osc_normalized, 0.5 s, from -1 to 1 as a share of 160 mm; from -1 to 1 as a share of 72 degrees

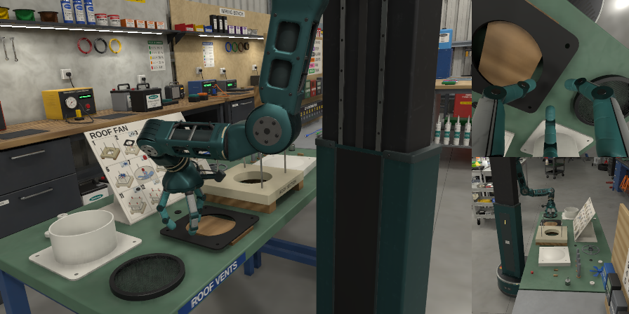R 192 -301 858, 0 0 -100, 93 36 0, 56, tips 0 -37 152, 31 18 153, -31 18 153. Base. Camera 544 431 1233, -55 -79 -26, -81 58 -6

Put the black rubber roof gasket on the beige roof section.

[-0.001, 0.000, -0.040, 0.000, 0.000, 0.000, 0.24, 0.000, 0.000, 0.000, 0.000, 0.000, 0.000, 0.000, 0.000, 0.000, 0.000, 0.000, 0.000]
